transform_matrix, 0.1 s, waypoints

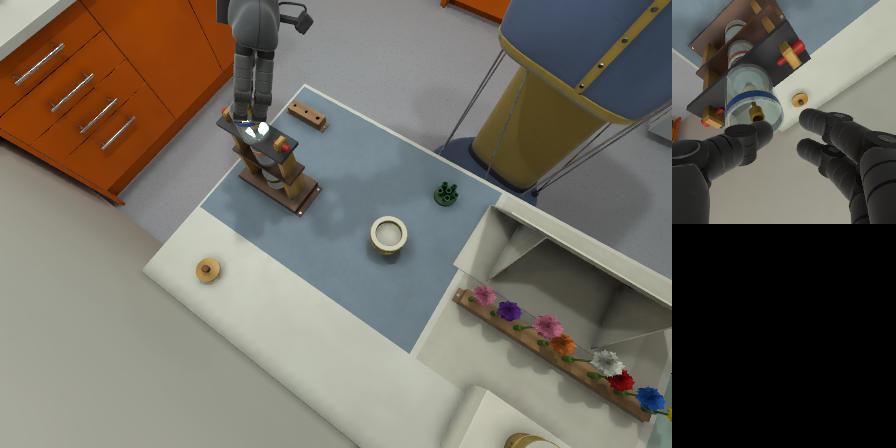R 771 -294 336, 48 7 -87, 39 88 29, 22, tips 0 -22 175, 15 23 179, -15 24 178. Base. Camera 885 102 782, -18 -27 -94, -76 65 -4
matrix: -0.788 0.388 0.479 0.771 0.476 0.876 0.074 -0.294 -0.391 0.287 -0.875 0.336; gripper: 0.022; thumb: 0.000 -0.022 0.175; index: 0.015 0.023 0.179; middle: -0.015 0.024 0.178
base: 0.000 0.000 0.000

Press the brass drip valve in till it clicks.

matrix: -0.789 0.388 0.476 0.775 0.473 0.878 0.068 -0.295 -0.392 0.279 -0.877 0.328; gripper: 0.027; thumb: 0.000 -0.025 0.177
base: 0.000 0.000 -0.001
